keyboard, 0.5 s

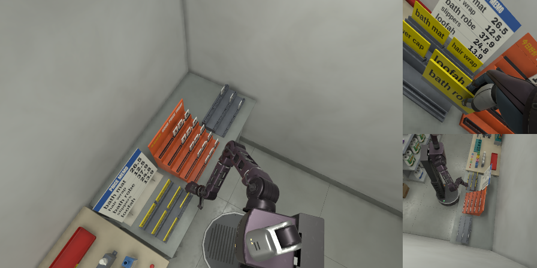R -79 1359 297, -13 99 5, -87 -14 48, 0, tips 12 32 105, 20 45 105, 5 45 105, -8 34 49, -18 34 44. Base. Camera 1483, -1 90 45, 100 1 0

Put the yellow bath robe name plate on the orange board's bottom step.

> d45 f6 w100 k3 j2 x1 thumb -1 1 0 ring -1 2 -2 little 0 1 -1
